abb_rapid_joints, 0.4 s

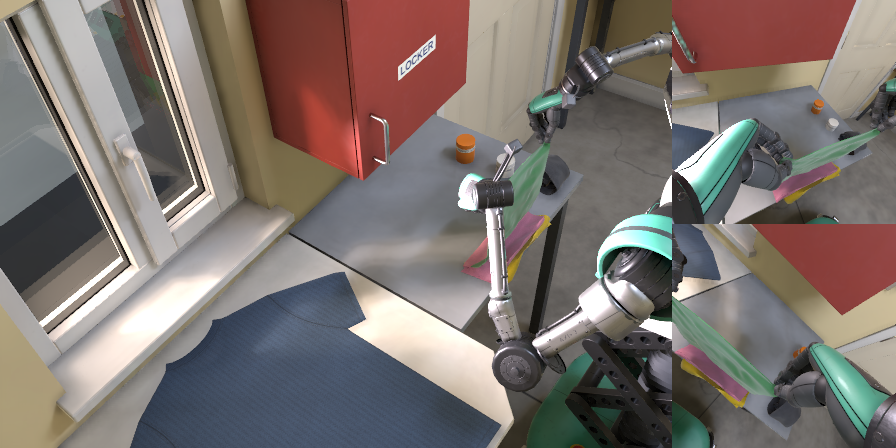R joints 105 56 -78 127 80 -89 64, 423 -117 1047, -15 0 -99, 98 13 -15, 0, tips 15 41 125, 21 52 126, 4 47 125, -12 47 122, -27 49 109. L joints 36 35 -6 132 67 -98 59, 421 110 1047, -18 -61 -77, -98 9 15, 0, tips 15 -42 122, 21 -55 125, 4 -56 124, -12 -52 122, -28 -54 109. Torso joints 233. Base. Camera -88 1105 2169, 48 -48 -73, -77 -63 -9
T_ROB_R: MoveAbsJ [105.4,55.5,-77.8,127.4,79.6,-88.6,64.3], vmax, fine, tool0;
T_ROB_R: g_MoveTo 0.0;
T_ROB_R: Set_thumb [15.4,41.3,125.2];
T_ROB_R: Set_index [21.0,52.0,126.1];
T_ROB_R: Set_middle [4.4,46.7,125.2];
T_ROB_R: Set_ring [-12.4,46.6,121.6];
T_ROB_R: Set_little [-27.1,49.3,109.5];
T_ROB_L: MoveAbsJ [36.2,34.7,-6.0,132.0,66.8,-97.9,59.3], vmax, fine, tool0;
T_ROB_L: g_MoveTo 0.0;
T_ROB_L: Set_thumb [14.6,-42.4,121.9];
T_ROB_L: Set_index [21.1,-55.2,124.8];
T_ROB_L: Set_middle [4.0,-55.9,123.9];
T_ROB_L: Set_ring [-12.4,-52.2,121.6];
T_ROB_L: Set_little [-28.1,-53.8,109.4];
Set_torso [232.7];
Set_base [0.0,0.0,0.0];

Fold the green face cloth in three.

T_ROB_R: MoveAbsJ [105.5,56.5,-77.4,130.2,82.3,-90.1,66.2], vmax, fine, tool0;
T_ROB_R: Set_thumb [16.4,54.3,120.9];
T_ROB_R: Set_index [20.9,43.3,123.1];
T_ROB_R: Set_middle [4.2,44.0,123.9];
T_ROB_R: Set_ring [-12.4,46.5,121.6];
T_ROB_R: Set_little [-27.1,49.2,109.4];
T_ROB_L: MoveAbsJ [33.8,37.2,-4.8,135.2,70.4,-98.2,62.5], vmax, fine, tool0;
T_ROB_L: Set_thumb [16.4,-44.8,121.0];
T_ROB_L: Set_index [20.8,-52.7,123.0];
T_ROB_L: Set_middle [4.0,-55.7,123.8];
T_ROB_L: Set_ring [-12.5,-52.1,121.6];
T_ROB_L: Set_little [-28.0,-53.7,109.4];
Set_base [-0.2,0.0,0.0];
